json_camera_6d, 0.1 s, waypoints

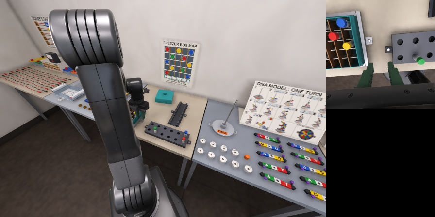R -141 49 751, -1 74 67, 91 28 -30, 31. Base. Camera 1443, 0 -74 -67
{"arm": {"position": [-0.141, 0.049, 0.751], "rotation": [0.412, -0.610, 0.677, 0.911, 0.281, -0.302], "gripper": 0.031}, "base": [0.000, 0.000, 0.000]}

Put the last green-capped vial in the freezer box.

{"arm": {"position": [-0.082, 0.075, 0.725], "rotation": [0.419, -0.610, 0.672, 0.908, 0.281, -0.311], "gripper": 0.031}, "base": [0.000, 0.000, 0.000]}
